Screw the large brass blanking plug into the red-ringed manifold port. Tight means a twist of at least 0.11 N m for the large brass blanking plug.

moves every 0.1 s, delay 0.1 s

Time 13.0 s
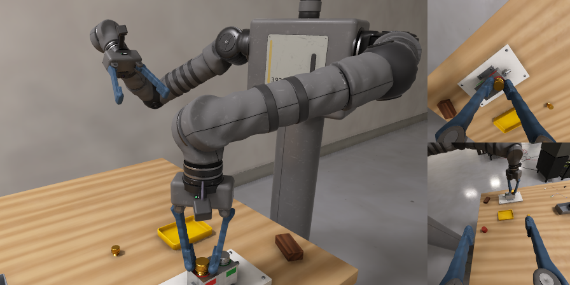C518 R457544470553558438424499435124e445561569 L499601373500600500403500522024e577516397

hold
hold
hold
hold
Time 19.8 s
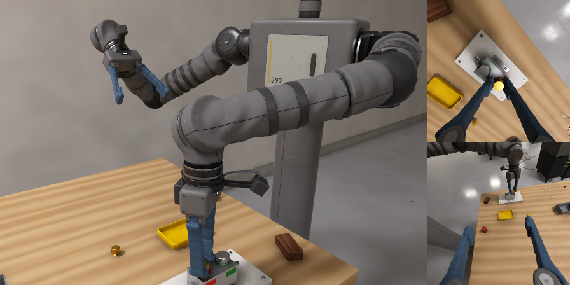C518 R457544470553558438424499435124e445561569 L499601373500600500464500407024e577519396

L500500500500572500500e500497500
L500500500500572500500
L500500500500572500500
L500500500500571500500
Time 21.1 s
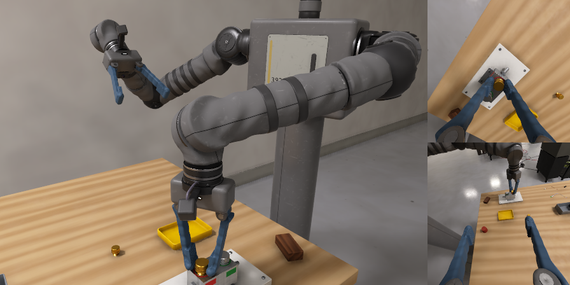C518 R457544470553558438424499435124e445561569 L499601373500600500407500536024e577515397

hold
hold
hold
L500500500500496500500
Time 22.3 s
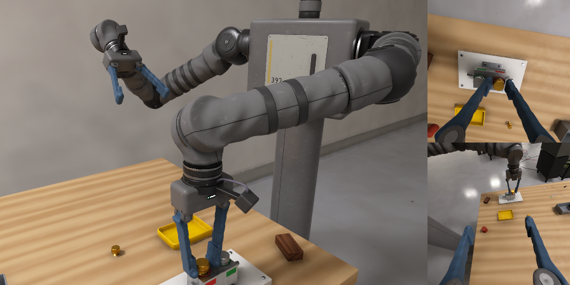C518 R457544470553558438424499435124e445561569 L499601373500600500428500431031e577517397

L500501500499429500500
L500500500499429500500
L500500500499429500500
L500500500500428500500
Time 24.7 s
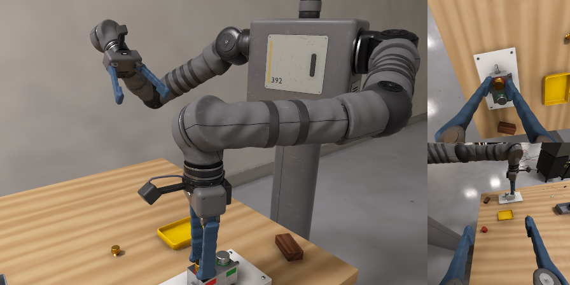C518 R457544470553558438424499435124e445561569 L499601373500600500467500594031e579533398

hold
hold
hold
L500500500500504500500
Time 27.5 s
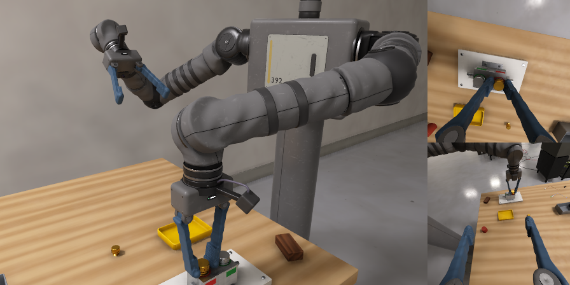C518 R457544470553558438424499435124e445561569 L499601373500600500416500445024e577518397

L500500500500571500500
L500500500500567500500
L500500500500548500500
L500500500500526500500
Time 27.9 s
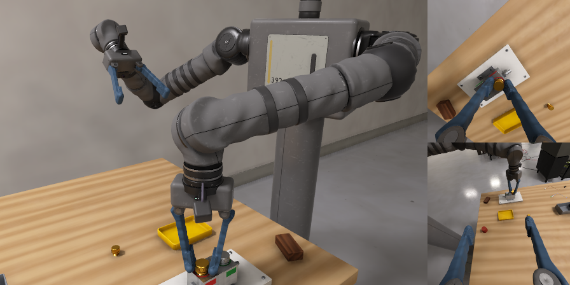C518 R457544470553558438424499435124e445561569 L499601373500600500402500522024e577516397

L500500500500510500500
hold
hold
hold
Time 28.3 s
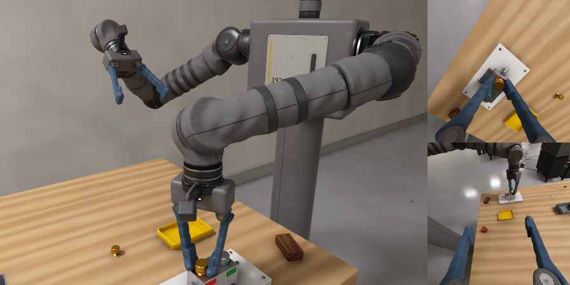C518 R457544470553558438424499435124e445561569 L499601373500600500407500536024e576516397

L500500500500500500510
L500500500500500500508
hold
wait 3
L500500500500488500500
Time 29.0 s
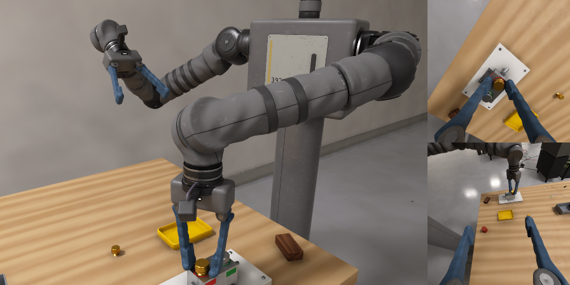C518 R457544470553558438424499435124e445561569 L499601373500600500407500536034e576516397

L500500500500466500500
L500500500500445500500
L500500500500434500500
L500500500500430500500
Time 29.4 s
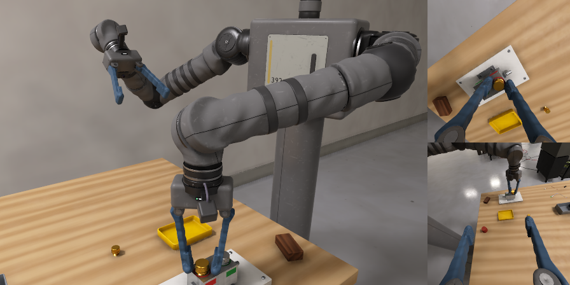C518 R457544470553558438424499435124e445561569 L499601373500600500400500496032e577516397

L500500500500429500500
L500500500500429500500e504509499
L500500500499429500500
L500500500500428500500
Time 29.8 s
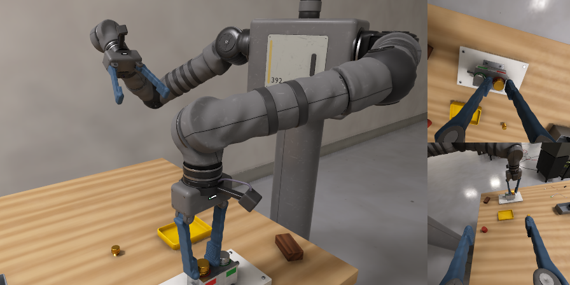C518 R457544470553558438424499435124e445561569 L499601373500600500443500418032e577519397

L500500500499428500500
L500500500500428500500
L500500500500429500500
L500500499500429500500
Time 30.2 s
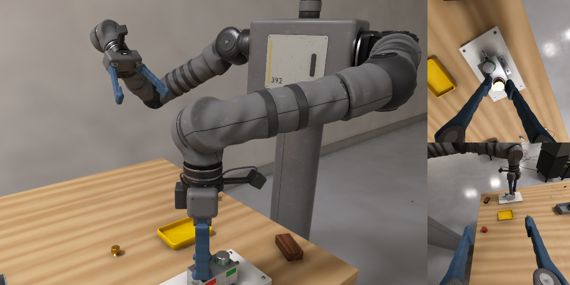C518 R457544470553558438424499435124e445561569 L499601373500600500513500401032e578520396

L500500500500429500500
L500500500499429500500
L500500500499429500500
L500500500500428500500
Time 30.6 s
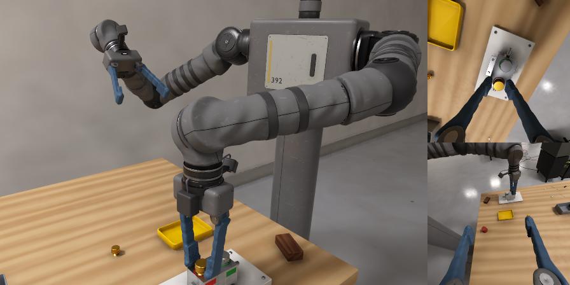C518 R457544470553558438424499435124e445561569 L499601373500600500582500443032e578522396

L500500500500428500500e502512501
L500501500500428500500
L501501500500429500500
L500500500500429500500
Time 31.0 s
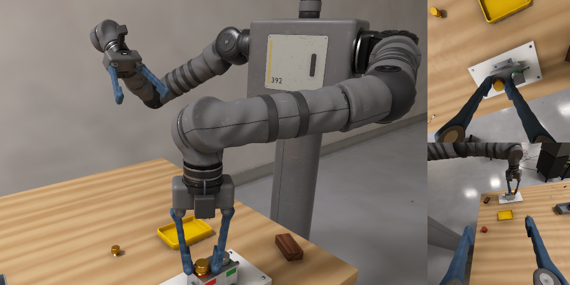C518 R457544470553558438424499435124e445561569 L499601373500600500597500522032e578526397

L500500500500429500500
L500500500500429500500
L500500500500428500500
L500500500500428500500
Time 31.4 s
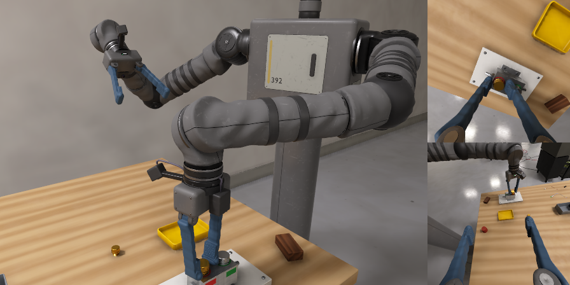C518 R457544470553558438424499435124e445561569 L499601373500600500549500587032e579529397

L500500500500429500500
L500500500500441500500
L500501500500463500500
hold
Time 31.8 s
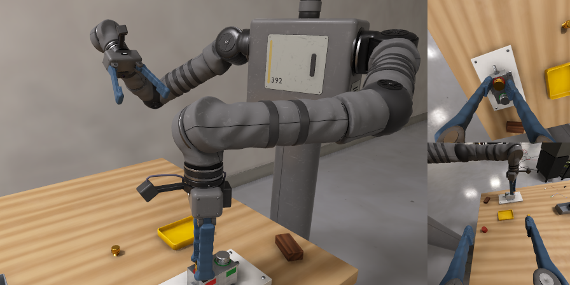C518 R457544470553558438424499435124e445561569 L499601373500600500476500597032e579532398

hold
L500500500500499500468
hold
hold
hold
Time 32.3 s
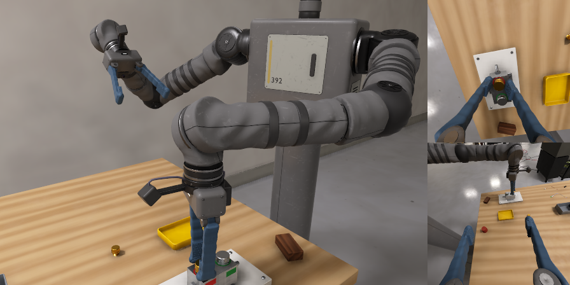C518 R457544470553558438424499435124e445561569 L499601373500600500467500595032e579533398

hold
hold
hold
hold
L500500500500513500500
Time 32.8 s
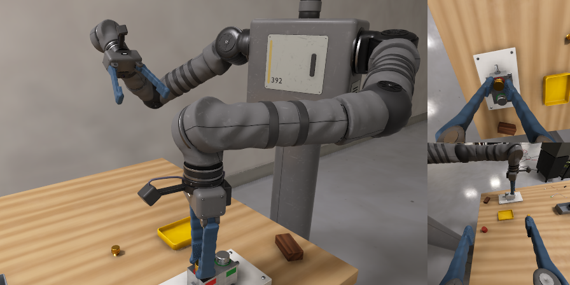C518 R457544470553558438424499435124e445561569 L499601373500600500467500595024e579533398

L500500500500535500500
L500500500500555500500
L500500500500566500500
L500500500500569500500
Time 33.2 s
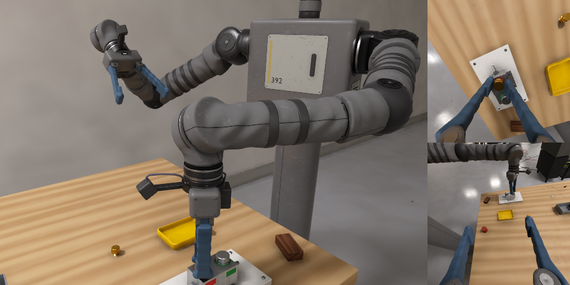C518 R457544470553558438424499435124e445561569 L499601373500600500499500600024e579531398

L500500500500570500500
L500500500500571500500e500493499
L500500500500572500500
L500500500500572500500
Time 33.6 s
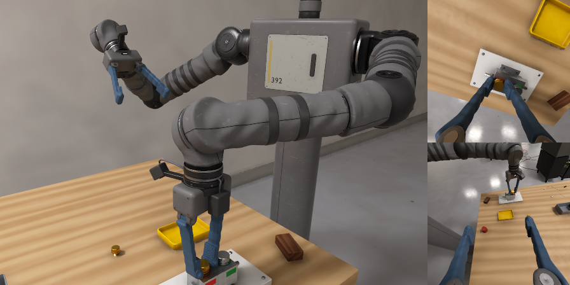C518 R457544470553558438424499435124e445561569 L499601373500600500572500570024e579528397

L500500500499571500500
L500500500499571500500
L500500500500571500500
L500500500500572500500
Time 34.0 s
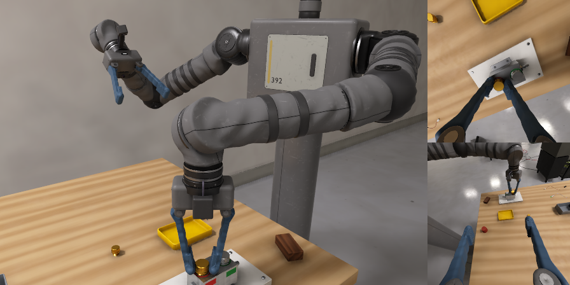C518 R457544470553558438424499435124e445561569 L499601373500600500599500484024e578524397

L500500500500572500500
L500500500500572500500
L500500500500571500500
L500500500500571500500
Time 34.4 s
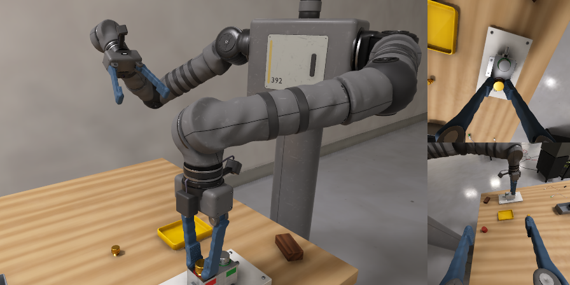C518 R457544470553558438424499435124e445561569 L499601373500600500562500422024e578522396

L500500500500571500500
L500500500500572500500
L500500500500572500500
L500500500500571500500
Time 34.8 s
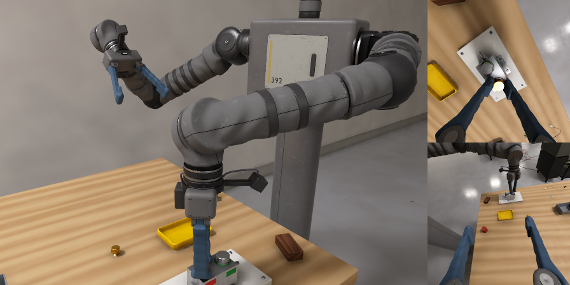C518 R457544470553558438424499435124e445561569 L499602373500600500484500401024e577519396

L500500500500571500500
L500500500500571500500e500497500
L500500500500572500500e500498500
L500500500500572500500
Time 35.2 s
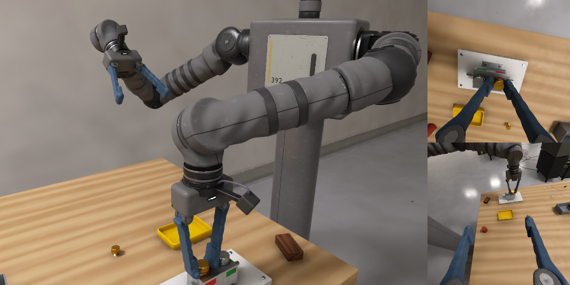C518 R457544470553558438424499435124e445561569 L499602373500600500417500445024e577517397

L500500500500572500500
L500500500500559500500
L500500500500537500500
hold
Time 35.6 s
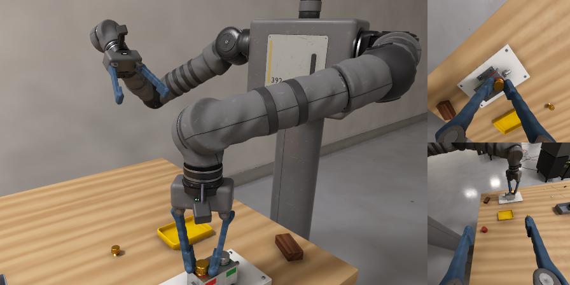C518 R457544470553558438424499435124e445561569 L499602373500600500402500522024e577516397

hold
hold
hold
L500500500500500500510
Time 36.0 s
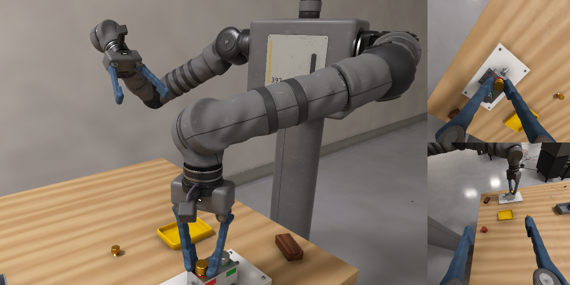C518 R457544470553558438424499435124e445561569 L499602373500600500407500536024e576516397

L500500500500500500508
hold
hold
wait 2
L500500500500496500500
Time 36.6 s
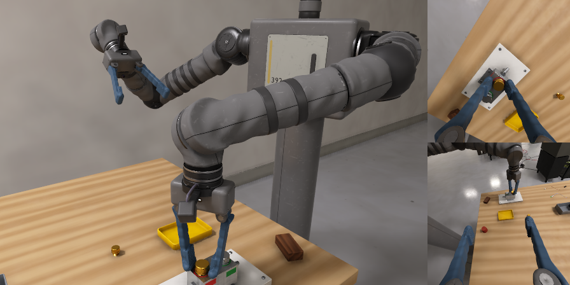C518 R457544470553558438424499435124e445561569 L499602373500600500407500536032e576516397

L500500500500477500500
L500500500500455500500
L500500500500438500500
L500500500500431500500
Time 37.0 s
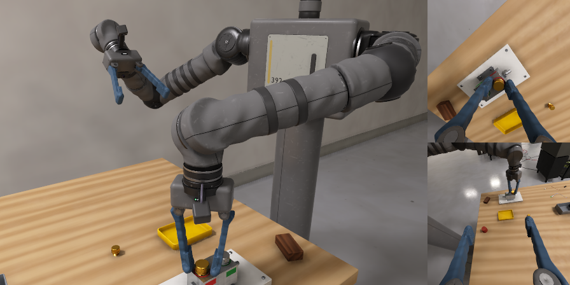C518 R457544470553558438424499435124e445561569 L499602373500600500400500496032e577517397

L500500500500429500500
L501500500500429500500
L500500500500429500500
L500500500500429500500e503508499
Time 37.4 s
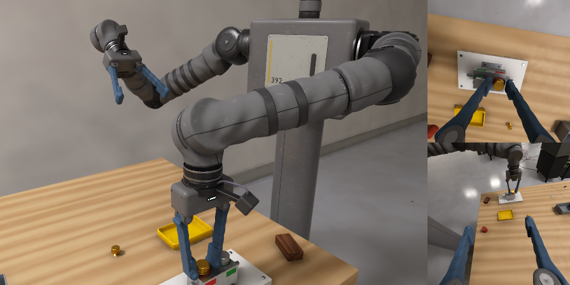C518 R457544470553558438424499435124e445561569 L499602373500600500435500424032e577518397

L500500500499429500500e503509499
L500500500499428500500
L500500500500428500500
L500500500500429500500
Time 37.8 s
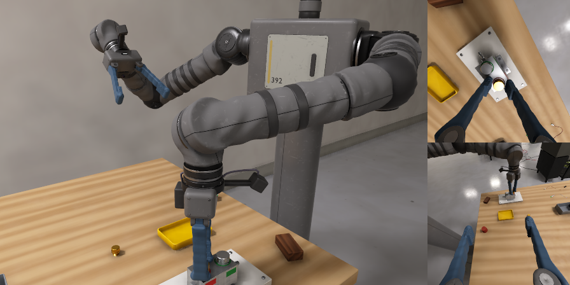C518 R457544470553558438424499435124e445561569 L499602373500600500503500400032e578520396

L500500500500429500500
L500500500500429500500
L500500500500428500500
L500500500500428500500
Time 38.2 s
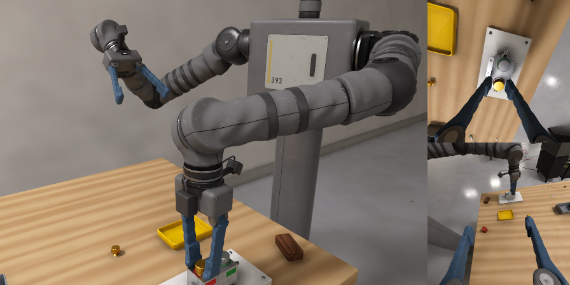C518 R457544470553558438424499435124e445561569 L499602373500600500582500443032e578523397

L500500500500429500500
L500500500499429500500
L500500500500429500500
L500500500500428500500e501512501
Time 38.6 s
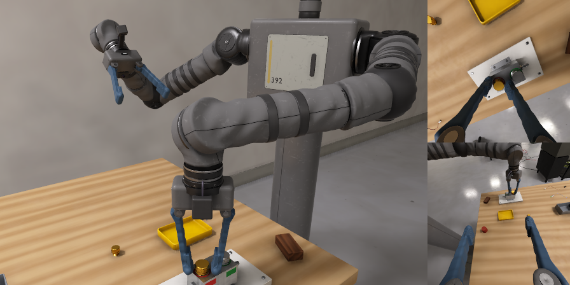C518 R457544470553558438424499435124e445561569 L499602373500600500599500512032e578525397

L500500500500428500500e501513502
L500500500500429500500
L500500500500429500500
L500500500500429500500
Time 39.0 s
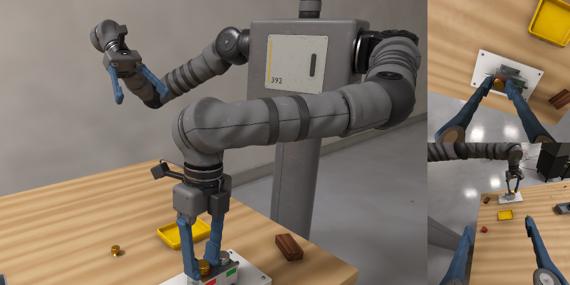C518 R457544470553558438424499435124e445561569 L499601373500600500558500581032e579529397

L500500500500429500500
L500500500500432500500
L500500500500451500500
L500500500
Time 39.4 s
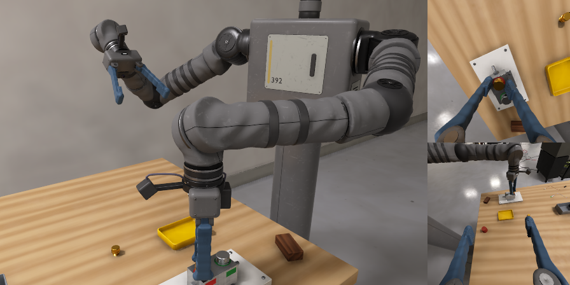C518 R457544470553558438424499435124e445561569 L499601373500600500482500598032e579532398

hold
L500501501500498500468
hold
L500500500
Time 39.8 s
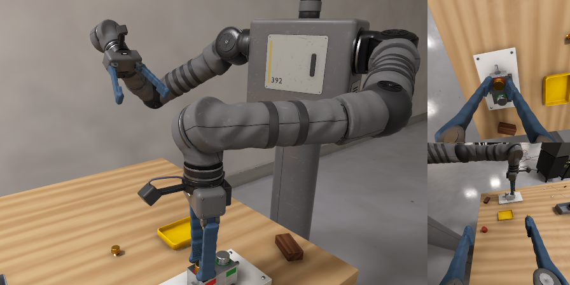C518 R457544470553558438424499435124e445561569 L499601373500600500468500595032e579533398

hold
hold
hold
L500500500500504500500
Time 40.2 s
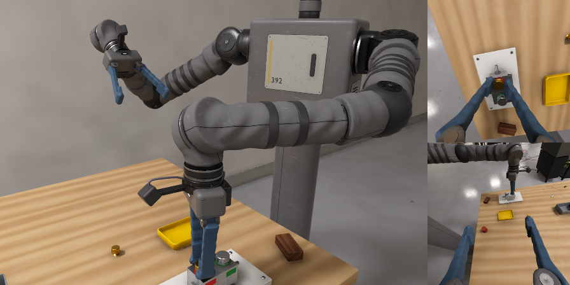C518 R457544470553558438424499435124e445561569 L499601373500600500468500595024e579533398

L500500500500523500500
L500500500500545500500
L500500500500561500500
L500500500500568500500
